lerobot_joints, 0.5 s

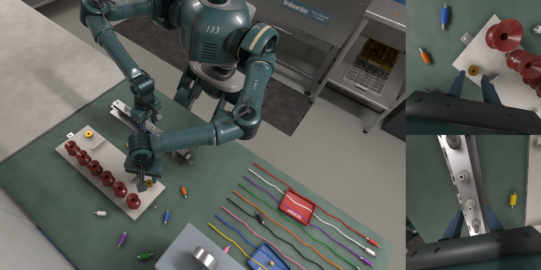R joints 103 10 -112 95 -78 69 -10, 417 11 55, 0 0 -100, 100 1 0, 45. L joints 87 26 -92 65 -91 86 69, 580 172 60, -1 0 -100, 50 -87 0, 36. Torso joints 380. Base. Camera 780 478 834, -49 -29 -82, -61 78 9
{"right_j1.pos": 102.7, "right_j2.pos": 9.9, "right_j3.pos": -112.5, "right_j4.pos": 95.3, "right_j5.pos": -78.5, "right_j6.pos": 69.1, "right_j7.pos": -10.0, "right_grip.pos": 41, "left_j1.pos": 86.8, "left_j2.pos": 25.9, "left_j3.pos": -91.6, "left_j4.pos": 64.9, "left_j5.pos": -90.9, "left_j6.pos": 86.4, "left_j7.pos": 69.0, "left_grip.pos": 32, "t1.pos": 380.4, "forward.pos": 0.0, "left.pos": 0.0, "turn_left.pos": 0.0}

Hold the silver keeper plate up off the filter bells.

{"right_j1.pos": 103.2, "right_j2.pos": 10.0, "right_j3.pos": -112.1, "right_j4.pos": 95.5, "right_j5.pos": -78.1, "right_j6.pos": 69.6, "right_j7.pos": -10.1, "right_grip.pos": 0, "left_j1.pos": 86.8, "left_j2.pos": 25.9, "left_j3.pos": -91.6, "left_j4.pos": 65.0, "left_j5.pos": -90.9, "left_j6.pos": 86.4, "left_j7.pos": 69.1, "left_grip.pos": 32, "t1.pos": 380.4, "forward.pos": -0.1, "left.pos": 0.1, "turn_left.pos": 0.0}
